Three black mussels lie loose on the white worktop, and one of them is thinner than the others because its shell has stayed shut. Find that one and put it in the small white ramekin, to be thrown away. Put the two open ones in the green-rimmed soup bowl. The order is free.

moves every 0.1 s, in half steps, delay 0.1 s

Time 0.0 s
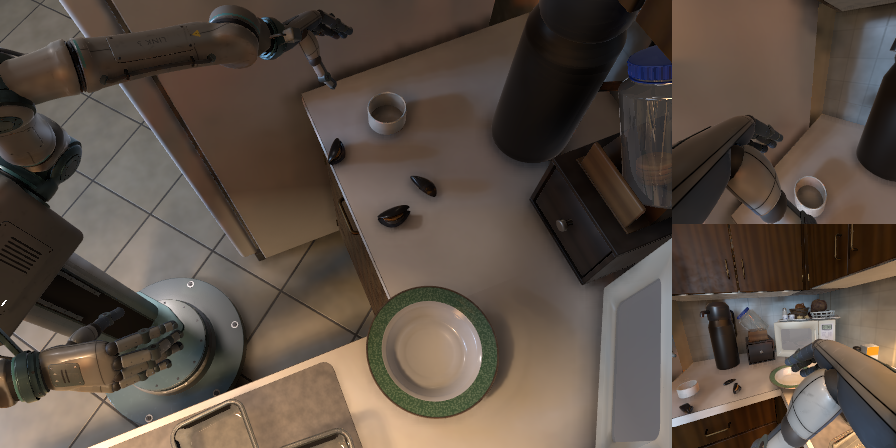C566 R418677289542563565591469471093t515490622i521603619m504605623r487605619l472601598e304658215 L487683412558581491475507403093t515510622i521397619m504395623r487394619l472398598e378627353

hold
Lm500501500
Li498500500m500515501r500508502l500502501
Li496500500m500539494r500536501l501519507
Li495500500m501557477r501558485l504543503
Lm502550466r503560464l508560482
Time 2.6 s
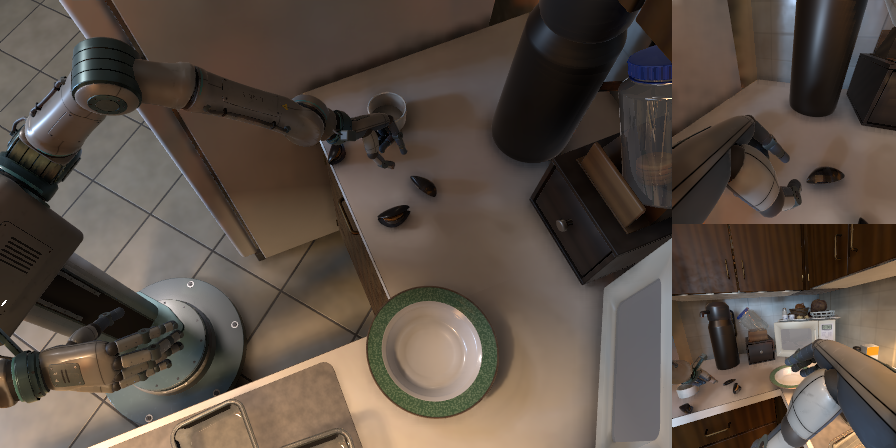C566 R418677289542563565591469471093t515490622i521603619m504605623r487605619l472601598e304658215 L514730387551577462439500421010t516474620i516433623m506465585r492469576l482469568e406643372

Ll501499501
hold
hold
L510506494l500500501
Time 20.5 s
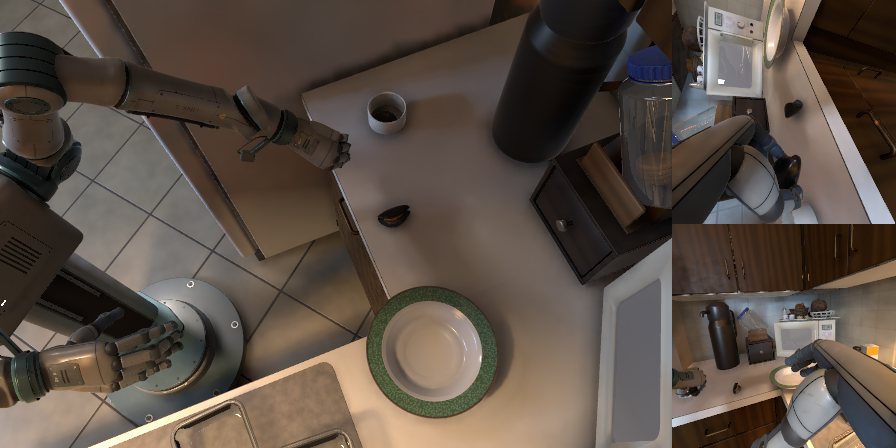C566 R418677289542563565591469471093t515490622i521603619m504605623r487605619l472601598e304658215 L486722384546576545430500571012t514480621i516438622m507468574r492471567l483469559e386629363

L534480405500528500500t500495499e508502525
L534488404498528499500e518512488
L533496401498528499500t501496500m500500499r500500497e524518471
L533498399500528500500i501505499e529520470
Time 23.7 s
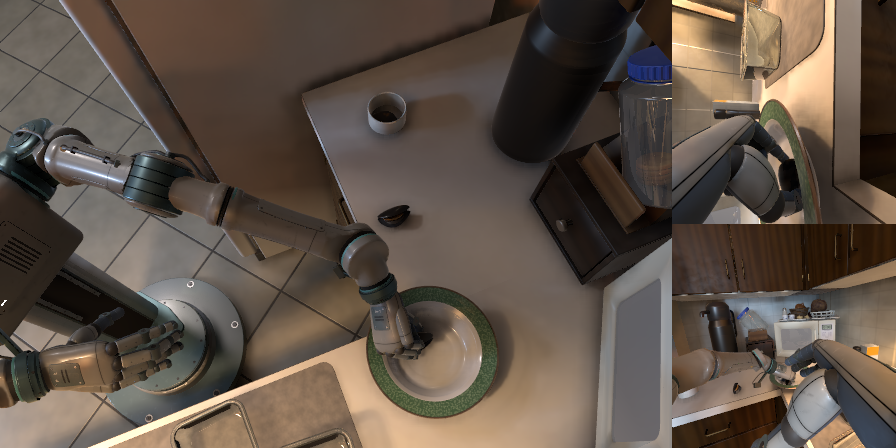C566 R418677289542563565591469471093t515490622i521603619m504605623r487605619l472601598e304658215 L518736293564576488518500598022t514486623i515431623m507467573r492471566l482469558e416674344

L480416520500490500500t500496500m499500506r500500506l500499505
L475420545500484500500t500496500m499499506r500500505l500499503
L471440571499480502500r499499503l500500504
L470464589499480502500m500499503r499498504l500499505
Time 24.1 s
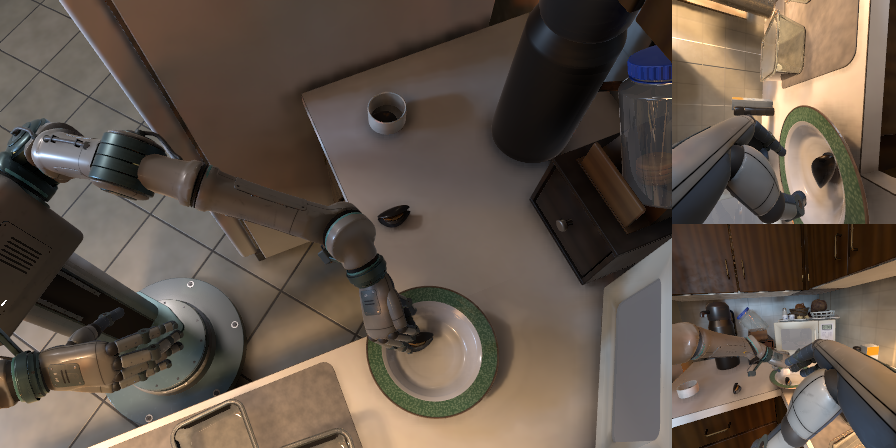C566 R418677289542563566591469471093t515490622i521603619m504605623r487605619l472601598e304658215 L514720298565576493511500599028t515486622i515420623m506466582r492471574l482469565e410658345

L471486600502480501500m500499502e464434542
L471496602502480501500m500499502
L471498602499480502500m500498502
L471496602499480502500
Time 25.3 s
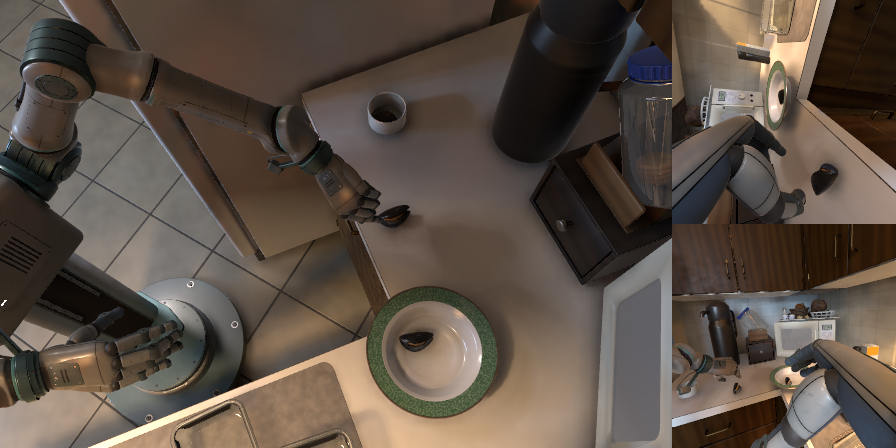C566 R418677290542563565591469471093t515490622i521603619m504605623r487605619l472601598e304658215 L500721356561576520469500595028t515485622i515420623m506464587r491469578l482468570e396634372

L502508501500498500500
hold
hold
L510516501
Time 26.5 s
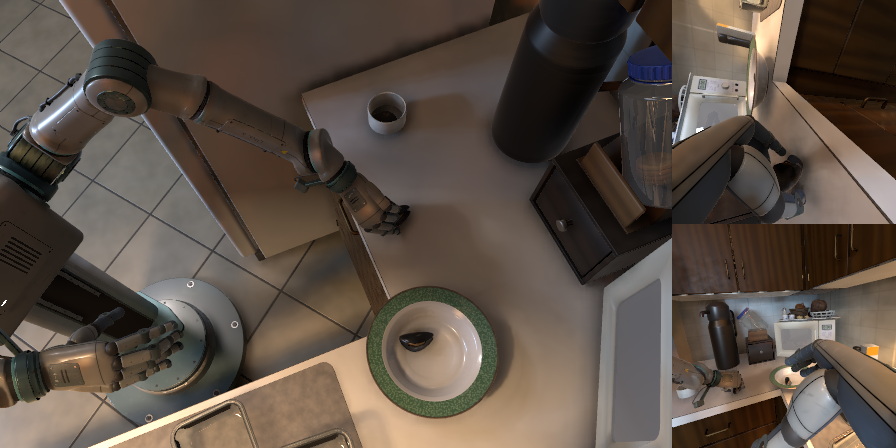C566 R418677289542563565591469471093t515490622i521603619m504605623r487605619l472601598e304658215 L510741358561577521467500594028t515485622i515420623m506464587r491469578l482468570e409648374

L500506500
hold
Lt503500500
Lt504503501i500497500
L501502502
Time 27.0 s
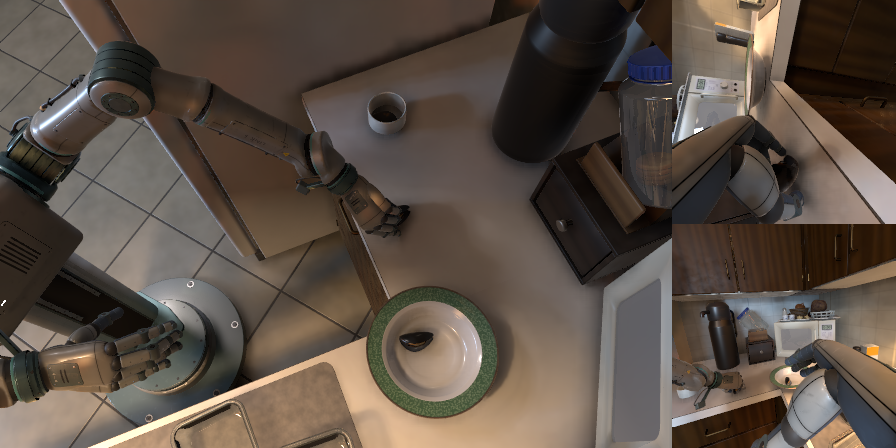C566 R418677289542563565591469471093t515490622i521603619m504605623r487605619l472601598e304658215 L510742358561576521467500594028t513485622i515420623m506464587r491469578l482468570e410649374

L501500502t505503501i500497500
L501500502t505503500i500499500
Lt505504500
Li500501500
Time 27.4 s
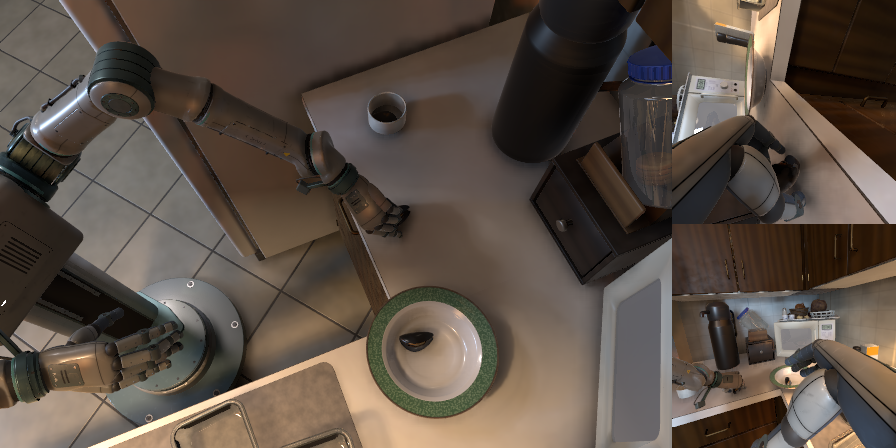C566 R418677289542563565591469471093t515490622i521603619m504605623r487605619l472601598e304658215 L510742357561576521467500595032t514487622i515416623m506464587r491469578l482468570e410649374

hold
Lt502498500i500504500
Lt501497500i500505500
Li500505500
Lt501496500i500505500
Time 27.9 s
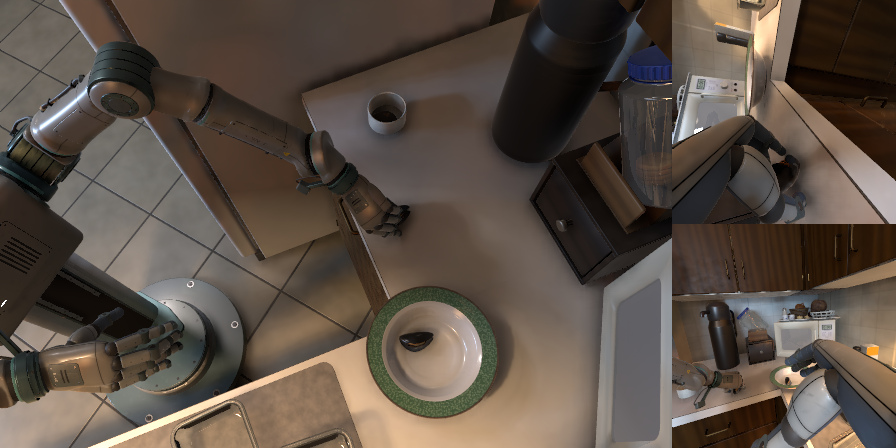C566 R418677289542563565591469471093t515490622i521603619m504605623r487605619l472601598e304658215 L510742358561576521467500595031t515487622i515419623m506464587r491469578l482468570e410649374

Li500505500
Lt501496500i500505500
Lt501502500i500505500
Lt501502500i499505500
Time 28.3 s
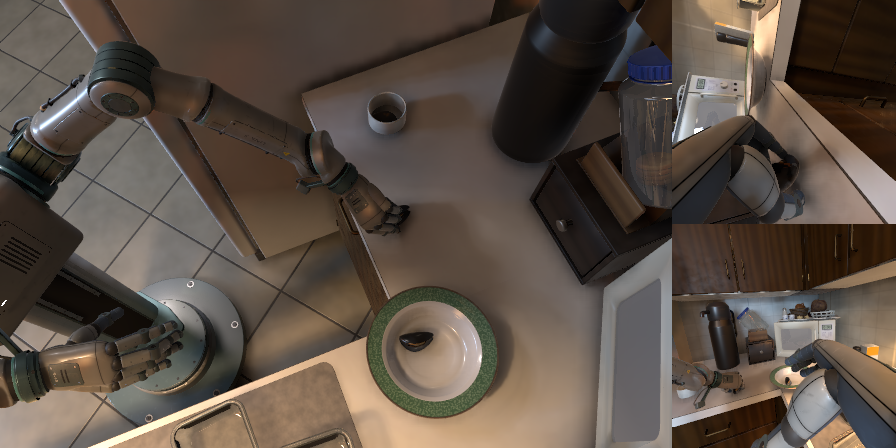C566 R418677289542563565591469471093t515490622i521603619m504605623r487605619l472601598e304658215 L510742358561576521467500594025t514485622i515426623m506464587r491469578l482468570e410649374

Li500505500
L500500500i500506499
Li501506499
hold
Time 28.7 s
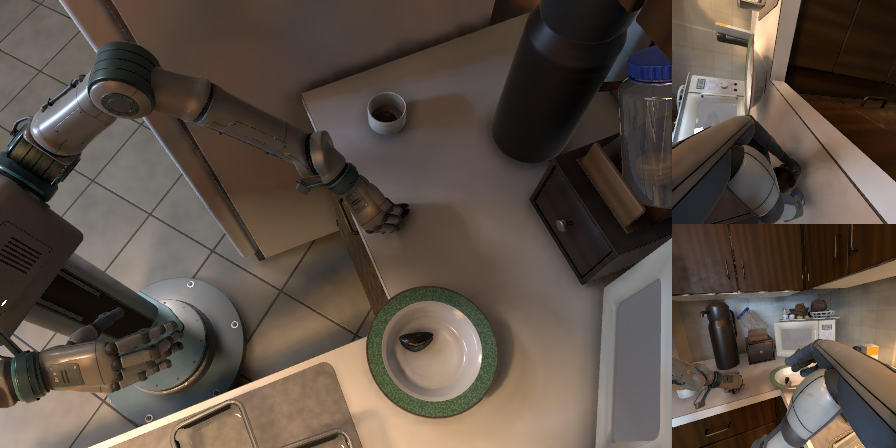C566 R418677289542563565591469471093t515490622i521603619m504605623r487605619l472601598e304658215 L510742358561576521467500595023t514486622i515432623m506464587r491469578l482468570e410649374

Li500499500
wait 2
Lt501501500
Lt501499500i500497500
Lt502493500i501503500m500501498r500500498l501500499
Lt502487498i501509498m500502496r500501496l501501496
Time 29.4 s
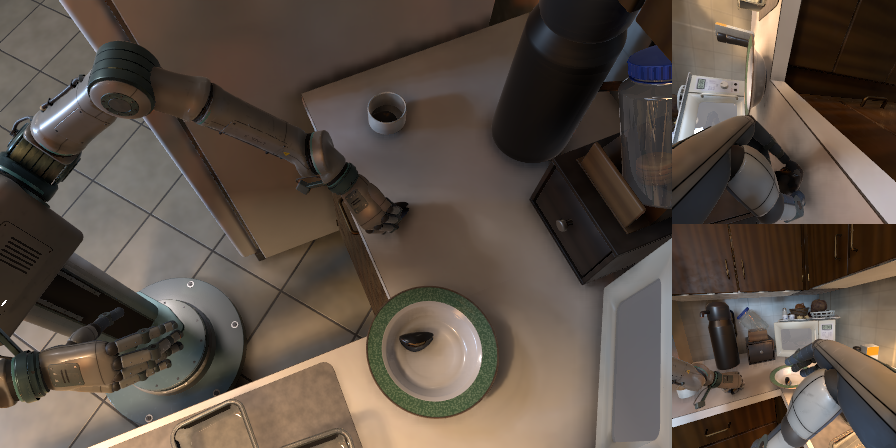C566 R418677289542563565591469471093t515490622i521603619m504605623r487605619l472601598e304658215 L510742358561576521467500595022t514486622i515434622m506464587r491469578l482468570e410648374

Lt502486498i501512498m500502496r500501496l502501496
Lm500502496r500501496l502501496
Lt501495499i501506499m500502496r500501496l502500496
Lt501496500i501504500m500502496r500501496l501501496
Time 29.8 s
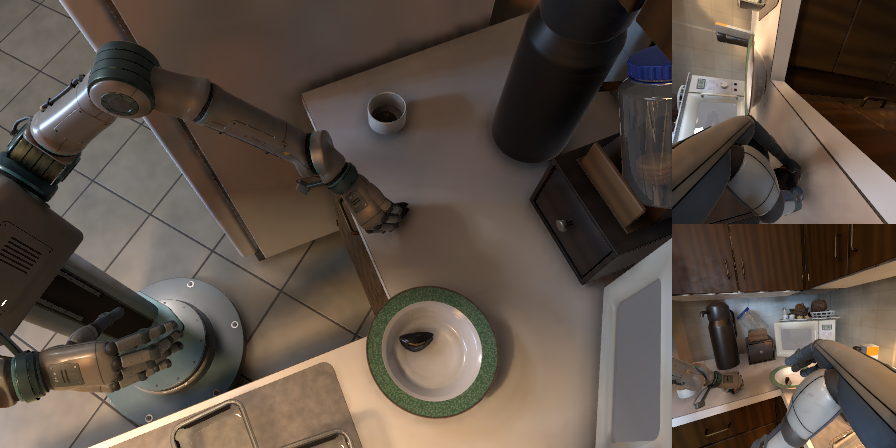C566 R418677289542563565591469471093t515490622i521603619m504605623r487605619l472601598e304658215 L510742358561576521467500594015t514481621i515436622m506466583r491470575l483469565e410648374

L500494500m500501496r500501496
L500484500t501494500i501506499m500501496r500501496l500500498
L500468500t500492499i501509498m500500497r500501496
L500456500e484478498
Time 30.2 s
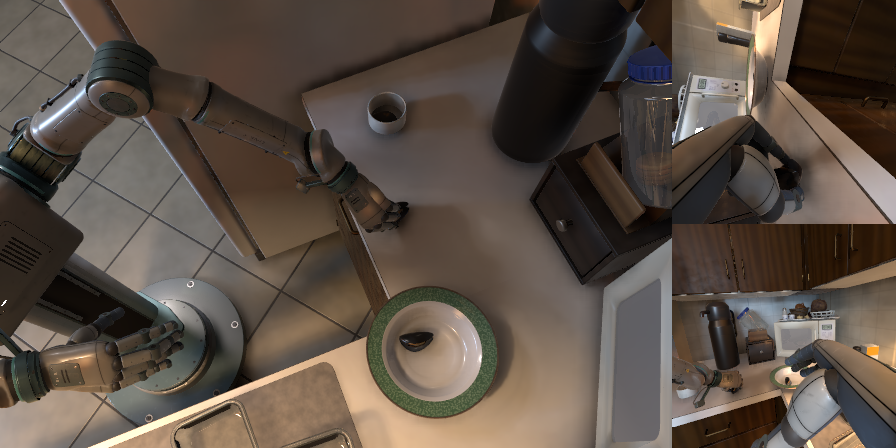C566 R418677289542563565591469471093t515490622i521603619m504605623r487605619l472601598e304658215 L510741358561577521467500594015t515482622i516436623m506467578r492471571l484470561e409648374

L500452500t500491499m500500497r500500497e483478493
L499456502
L500472500
hold
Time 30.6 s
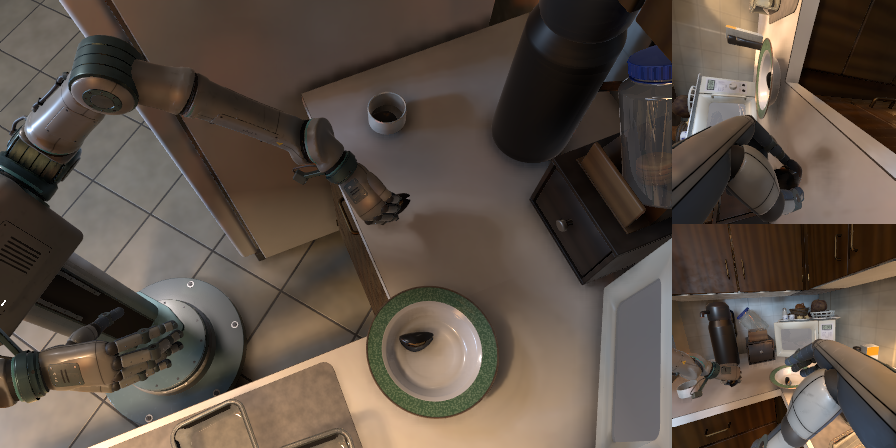C566 R418677290542563565591469471093t515490622i521603619m504605623r487605619l472601598e304658215 L510730358561576521467500595015t514482622i516436622m506467574r492471568l483469560e405643372

hold
hold
hold
L505482481492498498500
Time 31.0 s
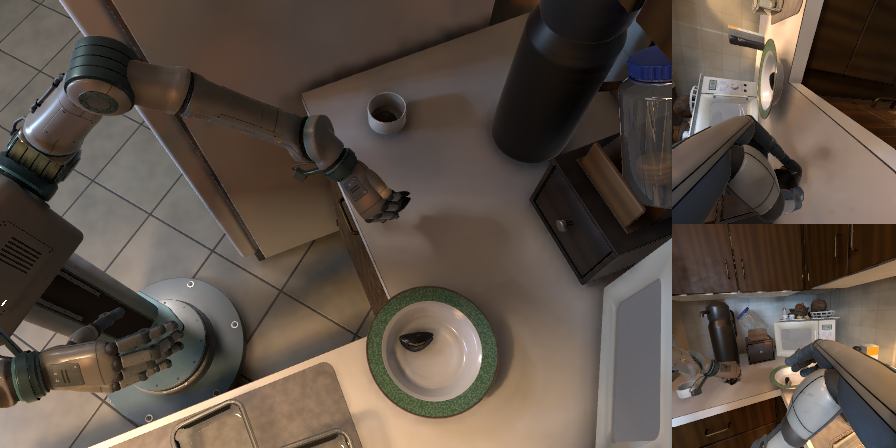C566 R418677289542563565591469471093t515490622i521603619m504605623r487605619l472601598e304658215 L510729358561576521467500595015t514481622i516436622m506467574r492471568l483469560e405642371

L511464457482496497500
L517454438474492497500
L523454423468488498500
L526462412465486499500
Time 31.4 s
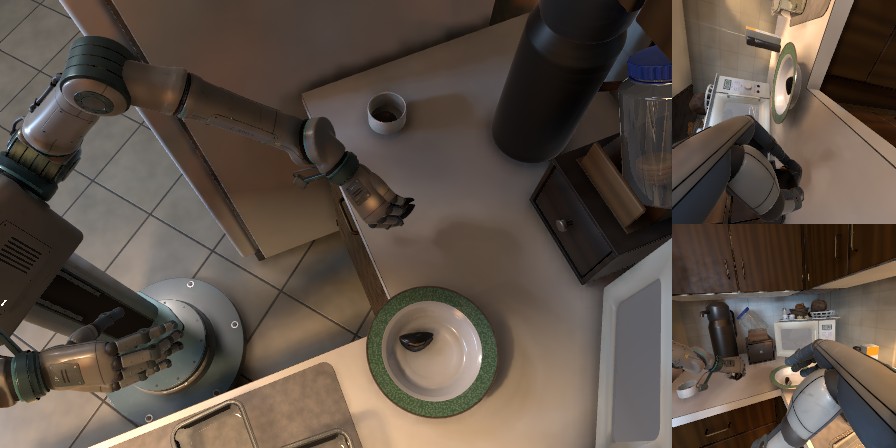C566 R418677290542563565591469471093t515490622i521603619m504605623r487605619l472601598e304658215 L512723349562578514464512593015t514481622i516436622m506467574r492471568l483469560e404642370

L527476408465486501500r500499498
L530486404464486503500t500490498
L530494404464486505500t500489498i501510498m500500498r500500497l500500499
L528498402465486507500t501487497i502512497r500500496
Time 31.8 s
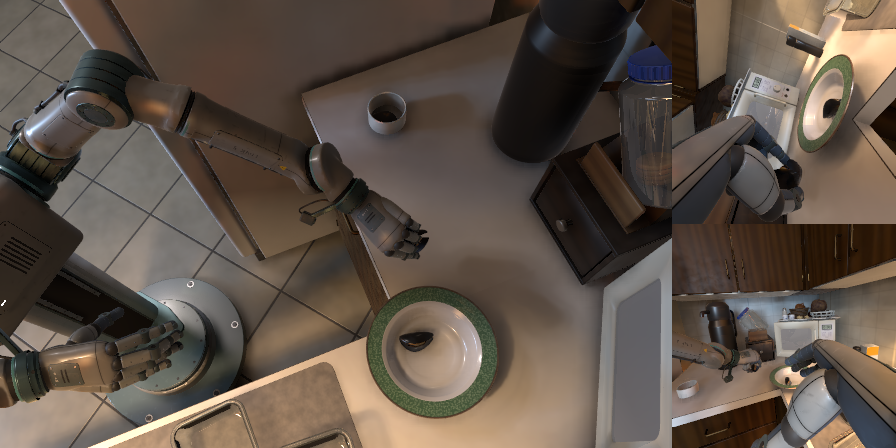C566 R418677289542563565591469471093t515490622i521603619m504605623r487605619l472601598e304658215 L518717329560580499454535582015t514481622i516436622m506467574r492471568l483469560e407645366

L528500402467484508500t502486497i502514497m500500497l501500498
L529508406470484511500t502485496i502515496r500500496
L528520410472486513500t502483496i502517496
L522538431474488512500
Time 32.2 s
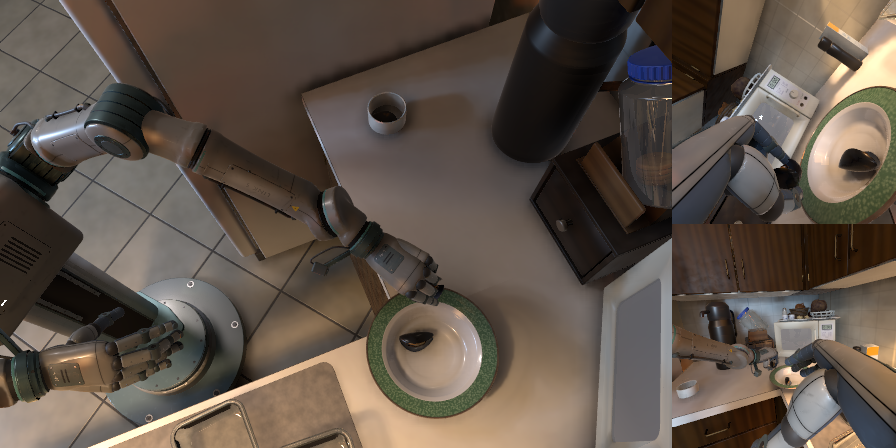C566 R418677289542563565591469471093t515490622i521603619m504605623r487605619l472601598e304658215 L524717307555582485443550565014t514480622i516436623m507467571r492471565l483469557e412654357

L517556453479488509500m500500499
L510558478488492505500i502515496
L505554491495496503500t502484497i502513497
L502542499t501486497i501511497
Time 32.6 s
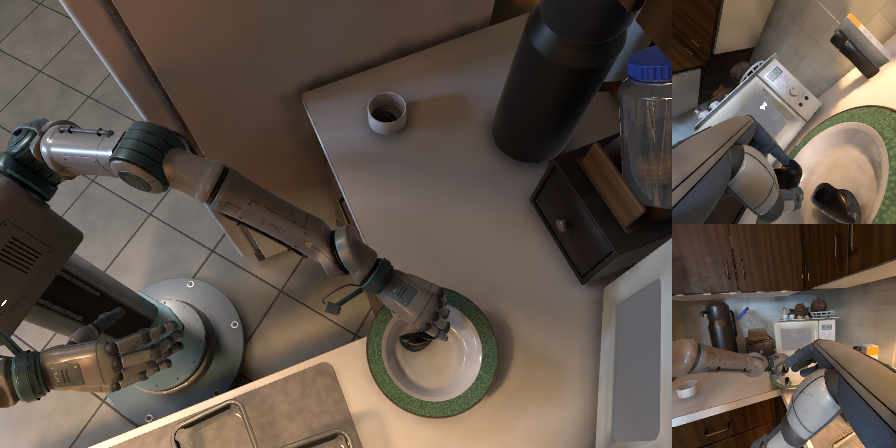C566 R418677289542563565591469471093t515490622i521603619m504605623r487605619l472601598e304658215 L527728296550584477434554552013t514481622i516438622m507467570r492471564l483469557e416666350

L500530500
L500516500
Lt502486497
Lt503485497i502512497
